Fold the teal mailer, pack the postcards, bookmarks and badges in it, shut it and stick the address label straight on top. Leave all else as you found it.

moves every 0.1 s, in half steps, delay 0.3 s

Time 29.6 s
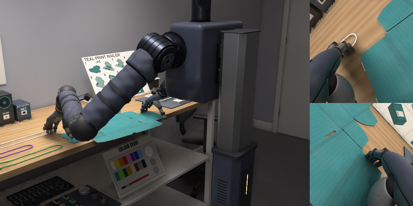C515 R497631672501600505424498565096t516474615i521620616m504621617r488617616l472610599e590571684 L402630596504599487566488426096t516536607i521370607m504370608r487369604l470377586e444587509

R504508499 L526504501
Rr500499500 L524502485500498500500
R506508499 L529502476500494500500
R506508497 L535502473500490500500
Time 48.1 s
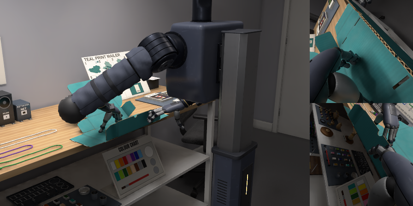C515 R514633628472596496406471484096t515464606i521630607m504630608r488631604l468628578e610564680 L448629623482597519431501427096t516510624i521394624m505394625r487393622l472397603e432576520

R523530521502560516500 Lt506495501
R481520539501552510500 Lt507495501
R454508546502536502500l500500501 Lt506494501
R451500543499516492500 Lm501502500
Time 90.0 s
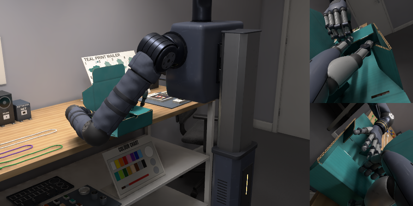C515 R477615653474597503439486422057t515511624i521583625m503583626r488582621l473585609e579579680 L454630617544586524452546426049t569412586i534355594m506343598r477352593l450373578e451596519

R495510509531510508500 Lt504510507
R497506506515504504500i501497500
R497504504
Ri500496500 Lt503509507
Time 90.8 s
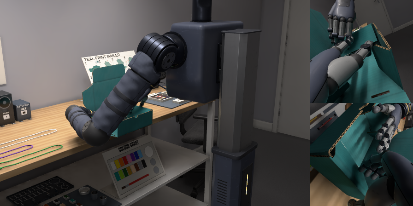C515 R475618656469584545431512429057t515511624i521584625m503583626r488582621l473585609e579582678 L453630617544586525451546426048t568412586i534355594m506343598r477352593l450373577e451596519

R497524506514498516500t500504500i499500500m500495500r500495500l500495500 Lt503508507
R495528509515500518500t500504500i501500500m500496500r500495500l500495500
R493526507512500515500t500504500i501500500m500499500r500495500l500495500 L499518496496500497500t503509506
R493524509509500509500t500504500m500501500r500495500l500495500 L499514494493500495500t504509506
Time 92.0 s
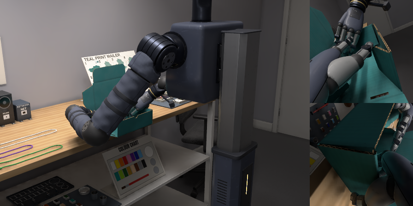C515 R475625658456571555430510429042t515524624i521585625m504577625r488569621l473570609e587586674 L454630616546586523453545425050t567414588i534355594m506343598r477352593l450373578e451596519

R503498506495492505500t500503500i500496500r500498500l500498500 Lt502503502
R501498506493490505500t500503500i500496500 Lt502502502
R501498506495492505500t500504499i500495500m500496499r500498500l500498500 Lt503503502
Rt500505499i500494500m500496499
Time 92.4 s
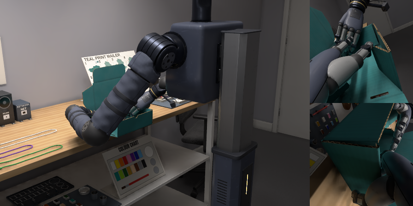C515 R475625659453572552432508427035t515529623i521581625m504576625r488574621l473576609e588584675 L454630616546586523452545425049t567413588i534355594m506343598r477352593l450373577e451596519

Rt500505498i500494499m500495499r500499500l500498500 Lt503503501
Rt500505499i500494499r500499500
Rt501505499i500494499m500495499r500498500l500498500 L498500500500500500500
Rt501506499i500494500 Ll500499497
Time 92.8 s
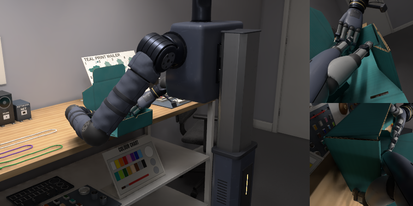C515 R475625660448572547435503424027t516534623i521578626m504573625r488572621l473574609e590581677 L454630616545586523452546425048t567412588i534355594m506343598r477352593l450373577e451596518

Rt501507498i500493499m500495499r500498500l500498500 Ll500499497
Rt500509497i500493499 Ll501501502
Rt501510497i499492499m500495499r500498500 Ll501502502
Rt501511496m500495499 Ll501502502
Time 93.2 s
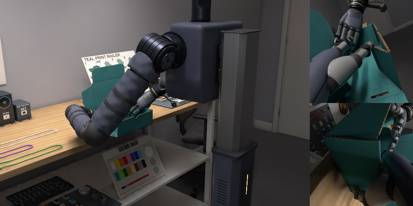C515 R475625660449572547435503424022t516536622i521575625m504571625r488570621l473572609e590581677 L453630616545586524452545425049t569413588i534355594m506343598r477352593l450374578e451595518

R500500500496498503500t501512496i500491499m500494499l500499500 L500508500497502496500
R501500504493492505500t501514495i500491498l500498500 L501516496497502494500l499499497
R501500506489488508500t501516494i500490498m500494498r500499500 L503520494497502494500l499498495
R501498506489486509500t501516494i500489498m501493498 Ll499497495
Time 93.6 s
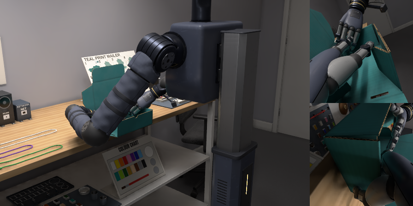C515 R475625660448572547435503424020t516537622i521574625m504569625r488568621l473571609e590581677 L454630616545586523452546425050t569413588i534355594m506343598r477352593l451377583e451595518

R501496506491490507500t501516494i500488498m501492498 Lt502502501l499497494
R499494504493494505500t501517493i499487497 Ll499497494
R498494500498498500500t500517493i499486497m500490497r500499500l499499500 L500518498495500495500l499497493
R498494498504504497500t500518492i499485496m500489496 Ll499497493
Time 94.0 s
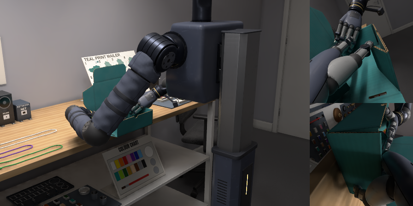C515 R476624660441571537442494419018t517539622i521574625m504570625r488567621l473569609e592576681 L454630616546586523452546425049t569412587i534355594m506343598r477352593l451377583e451596518

R497496496507508495500t501519492 Ll500497493
R498498498507510493500t501520491i500485496m500489496r500499500l500499500 Ll500497494
R496498501507510493500t501522490
hold
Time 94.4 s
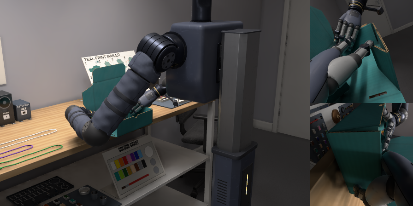C515 R476623660441572537442494419016t516539622i521572625m504569626r488567621l472568609e592574682 L454630616546586524452546425048t569412586i534355594m506343598r477352593l450374579e451596518

Rt501524489i500486497m501489497r500499500l500499500 Lt500503503
Rt501525488i499486497 Ll499499496
Rt501526487i499485496m500489496r500498500l500499500 Ll499499496
Rt502527486i499485496m500488496r500498500l500498500 Ll499499496
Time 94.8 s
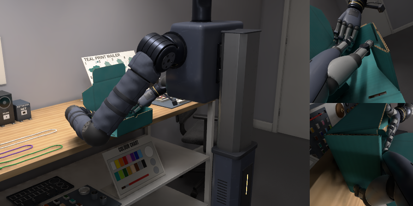C515 R476623660446572543437500422014t516540622i521570624m504567625r488566621l472567609e591578679 L454630616546586524452546425048t570412586i534355594m506343598r477352593l450373577e451596518

Rt502528485i500485496r500498500 Ll500499496
R498502498496496503500t502529484m501488496r500495499 Ll500499496
R498502498489486509500t502530483i500487496r500495498l500498500 Ll500499497
R498498498489486509500t503531482i499488496m500490496
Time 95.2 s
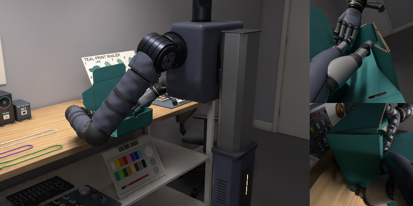C515 R476623660446572543438500422009t516542622i521567624m504565625r488565622l472566609e591578679 L454630616546586524452546425048t569412586i534355594m506343598r477352593l450373577e451596518

R496494499496498503500t503532481m500490496r500496499l500498500
R496496497506506497500t503533480i499488496m500489496r500497499 Ll499499496
R495498495509510495500t503534479i499487495l500498500 Lt500503503l499499496
R496500497508510497500t503534478i500486495m500488495r501495499l501497499 Ll499499496
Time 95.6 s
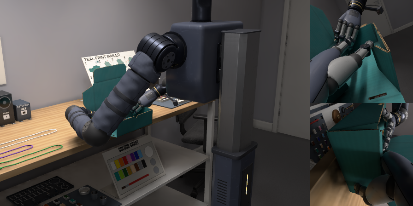C515 R476623660441572536442494419003t517543622i521562624m504562624r488562621l472564609e592574682 L454630616546586524452546425049t569412587i534355594m506343598r477352593l450373578e451596518

Rt504535478i500485495m500487494 Ll499499496
Lt501503503l498499496
R496500501500500500500
Ll498499496
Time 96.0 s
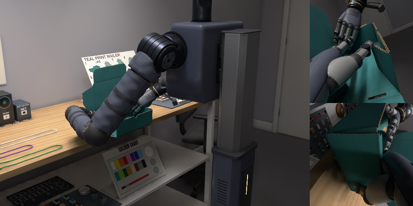C515 R476623660446572543437500422003t516544622i521562624m504562625r488562621l472562609e591578679 L454630616546586524452546425049t568412587i534355594m506343598r477352593l451373578e451596518

Ll498499496
Ll498499496
R496506501498500502500 Ll498499496
R496518501497498504500 Ll498499496
R496524503
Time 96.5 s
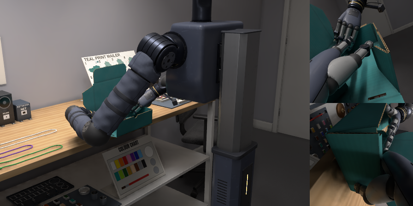C515 R476623660446572543437500422003t516544622i522562624m504562625r488562621l473562609e591578679 L454630616546586524452546425048t568412587i534355594m506343598r477352593l450373578e451596518

R496522501500500500500 Lt502504502
R496526501502502498500 Ll499499496
R496530501501504496500t504536477i499486495r500495498l500499500 Ll499499496
R496534501t506535478i499483493 Lt503504502l499499496
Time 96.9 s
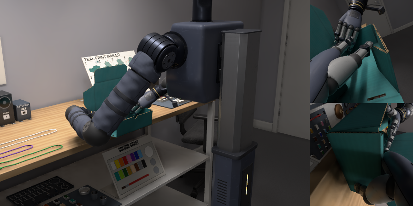C515 R476625660444571542438498421003t516544622i522562624m504562625r488562621l473562609e592578679 L454630616546586523452546425049t568412587i534355594m506343598r477352593l450374578e451596518

R496538503 Lt502503502l499499496
R496538503 Ll499499496
Lt502502502
Ll500499496
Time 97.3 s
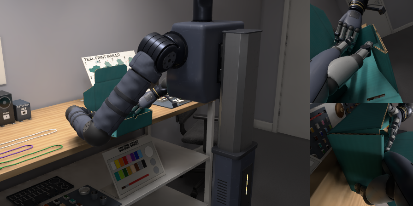C515 R476625660445572543437498422003t515544622i521561624m504561624r487561621l472562609e591579678 L454630616546586523452546425049t567413587i534355594m506343598r477352593l450374577e451596518

Lt504503501l500499496
Ll500499496
R496532503t503519491i499491497m501494498r500498499 L494500497495504493500
R496522503t499500500i500499500m500499500r500499500l500500501 L491472489491506489500
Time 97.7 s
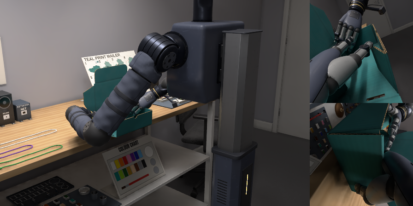C515 R476625660445572543437498422003t515543622i521561624m504561624r487561621l472562609e591579678 L454630616546586523452546425048t567412588i534355594m506343598r477352593l449374577e451596518

R496514503t500499500i500502500m500501500r500502500l500502500 L488450483492506489500
R496506503t501498500i501503500m500503500r500503500l500503500 L489444475495504493500t500499500l501501502
R500498502t501498499i500504500m500505500r500505500l500505499 L494446469t498498499
Rt501488500i500509501m500509500r500508500l500508500 L498450466498500498500l501502503
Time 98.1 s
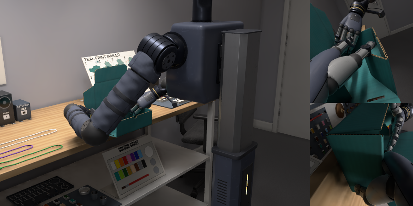C515 R476626660446573542437499422006t514541623i521562624m504561625r487561621l472562609e591579679 L454626614550585519452545425051t571415588i534355594m506343598r477352593l450374577e450595518

Rt500476501i500518501m500516500r500513501l500513500 L498462472t501500499
R500502500502500500500t500471502i500525502m500519501r500519501l500521500 L498482486t499499499
Rt500471501i500528501m500522501r500524500l500523498 Lt501500500
Rt500474500i500527497m500526500r500523500l500522494 Lt501501500
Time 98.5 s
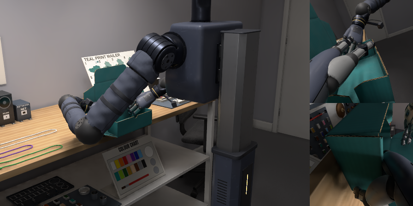C515 R475625660446572543437499422021t515533623i521569624m504569625r487569621l472569609e591579679 L452615607552584517453545424050t569413587i534355594m506343598r477352593l451376582e447591512

Rt500478498i500519495m500521499r500518499l500516494 Lt499500500
Ri500508497m500512499
R502502502t500494499i500500501r500507500l500505498
R504502501i500497502 L502500498
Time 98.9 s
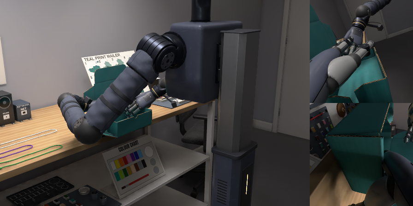C515 R475625660446572544437500422081t515501625i521600625m504594626r487594622l472594607e591579678 L452614606552584517453545424050t570413587i534355594m506343598r477352593l451378584e446590511

hold
hold
hold
R500502500 Lt503503501i499500500
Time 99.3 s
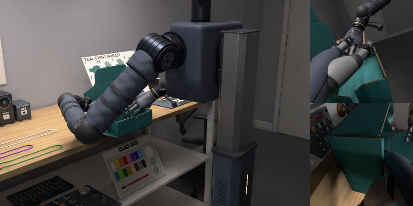C515 R476625660446572544437500422096t515488623i521607624m504606625r487606622l472603603e591579678 L452614606552584517453545424049t568413587i534355594m506343598r477352593l451378584e446590511

Lt511526513i496503503m500503503r501501501
Lt502564528i492506507m499511508r503504505l503498498
Lt472594528i489512509m498520509r507509508l508498499
Lt439595508i491508505m498520505r509514509l514497499
Lt448564494m499511501r507510505
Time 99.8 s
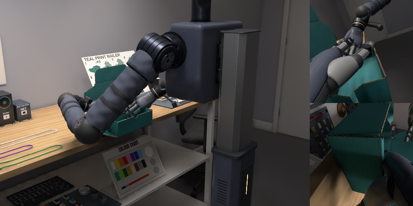C515 R476625660446572544437500422096t515488623i521606624m504606625r487606622l472603603e591579678 L452614606552584517453545424054t572419590i533356597m506344599r477353594l451378584e446590511

Lt470532487i499503501m500506500r503504501l509498498
Lt491511492r501503501
Lt495503495i500502501r500502501l503499499
hold
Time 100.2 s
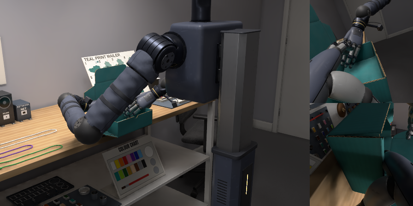C515 R476625660447572544437500422096t515488623i521606624m504606625r487606622l472603603e591579678 L452614606552584517453545424096t526526615i521368606m504367608r487367604l465376585e446590511

R502498498495500495500 L499492474501488506500t498492506i500509508m500509508r500510508l503508508
R505494495486500484500 L494480426502468516500t499488509i500513510m500512510r500513510l503510511
R507488491481500476500 L497474398503458520500t500489508i500513510m500513509r500513510l502510510e533440338
R506486487483500476500 L505480400502462518500t500492505i500513508m500513508r500512508l500510508e531416349
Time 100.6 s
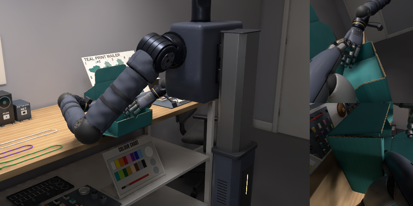C515 R476625660447572544437500422096t515488623i521606624m504606625r487606622l472603603e591579678 L452614606552584517453545424096t516536607i521370607m504369608r487369605l469375584e446590511

R505490489483500480500 L511490416502466516500t500495503i500505503m500505503r500505503l500505504e534408373
R504496497485500482500 L515498431502470512500t500496502i500505503m500504503r500505503l500504503e539414396
R504500499485500482500 L521508443503474508500t500496502m500503502e544428420
R505500495488500483500 L525516446503476506500t500495503e546438433
